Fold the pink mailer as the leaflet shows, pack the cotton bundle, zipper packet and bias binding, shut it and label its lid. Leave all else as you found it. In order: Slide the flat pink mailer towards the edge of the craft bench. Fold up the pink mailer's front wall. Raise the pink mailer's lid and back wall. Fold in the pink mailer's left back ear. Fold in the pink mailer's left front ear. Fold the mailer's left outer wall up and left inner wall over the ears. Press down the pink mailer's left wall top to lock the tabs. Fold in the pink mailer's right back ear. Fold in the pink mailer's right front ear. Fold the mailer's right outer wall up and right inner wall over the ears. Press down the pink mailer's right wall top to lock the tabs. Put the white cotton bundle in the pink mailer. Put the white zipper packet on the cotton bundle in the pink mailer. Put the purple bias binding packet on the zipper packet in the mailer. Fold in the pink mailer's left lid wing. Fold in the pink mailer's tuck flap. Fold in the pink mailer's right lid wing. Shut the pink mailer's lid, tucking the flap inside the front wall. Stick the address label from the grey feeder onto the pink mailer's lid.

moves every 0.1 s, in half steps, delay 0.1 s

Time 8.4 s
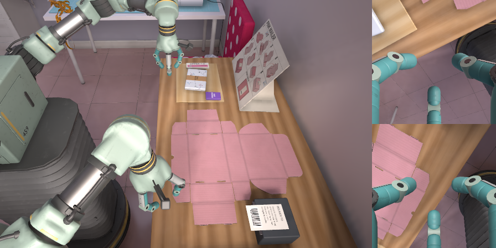C548 R487641318521598501402521503050t500467646i528516647m472516647e429600268 L486637452500600500506500400049t500533647i528484646m472484646e423585485

hold
hold
hold
hold
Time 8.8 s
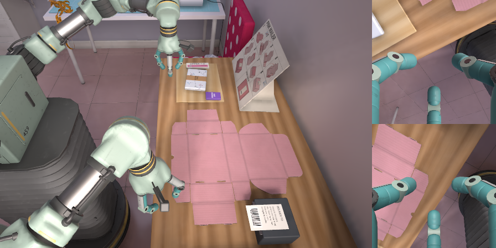C548 R487641318520598501402520503050t500467646i528516647m472516647e428600267 L487637451500600500506500400049t500533647i528484646m472484646e424585484

hold
hold
hold
R497500500 L497500500
R497508500e505514504 L497510500e505514494
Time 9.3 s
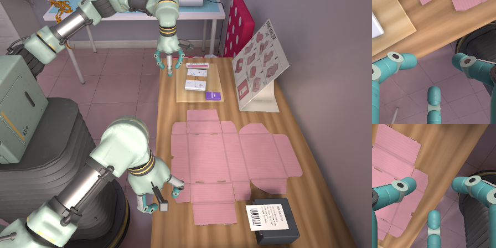C548 R487641318521598501402521503050t500467646i528516647m472516647e428600267 L486637451500600500506500400049t500533647i528484646m472484646e424585484

R497524500e505530504 L497526500e505532494
R497542500e505546504 L497542500e505548494
R499550502e505552504 L497550500e504554495
R499546502e505550504 L497546500e504552495
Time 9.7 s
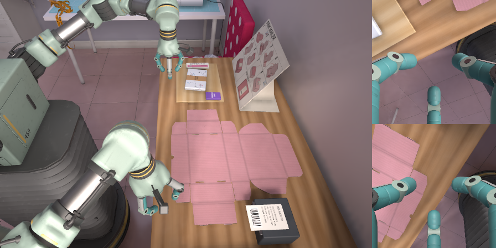C548 R487645318521598501402521503050t500467646i528516647m472516647e428604267 L486642451500600500506500400049t500533647i528484646m472484646e424590485

R497534500e503540505 L497534500e505540494
hold
hold
hold
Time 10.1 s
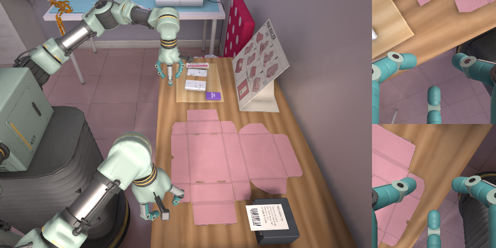C548 R487653318520598501402520503050t500467646i528516647m472516647e428611267 L486649451500600500506500400049t500533647i528484646m472484646e424597484

hold
hold
hold
R538514514506500492500 L529516496499476489500
